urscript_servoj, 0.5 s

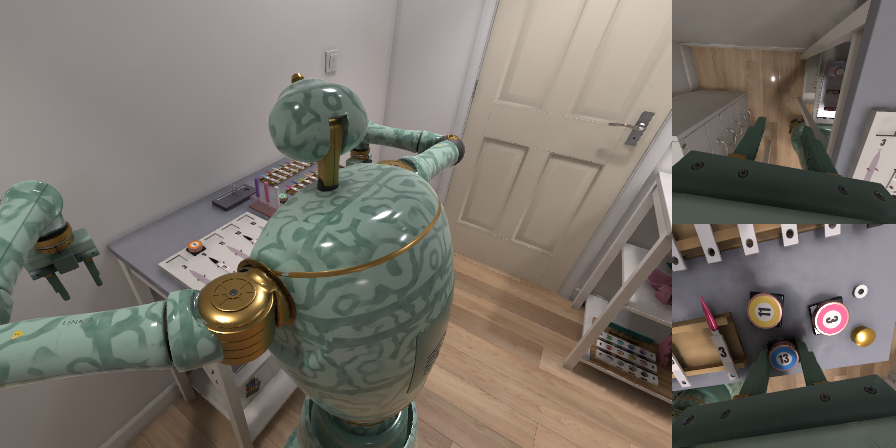R joints 111 102 -97 115 125 -110 46, 359 -517 19, 0 1 -100, 4 -100 -1, 37. L joints 108 55 -85 96 134 -121 72, 547 313 81, 0 0 -100, -19 -98 0, 50. Torso joints 206. Base. Camera -169 420 625, 44 -68 -59, -82 -57 3
servoj([1.9380, 1.7883, -1.6856, 2.0051, 2.1744, -1.9180, 0.7972]) # right
rq_move(169) # right
servoj([1.8834, 0.9535, -1.4776, 1.6691, 2.3464, -2.1138, 1.2539]) # left
rq_move(140) # left
set_torso([0.206])
set_base([0.000, 0.000, 0.0000])

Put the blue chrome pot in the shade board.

servoj([1.9791, 1.7600, -1.4797, 1.9838, 2.4683, -2.2647, 1.0101]) # right
rq_move(204) # right
set_base([0.000, 0.000, -0.0001])
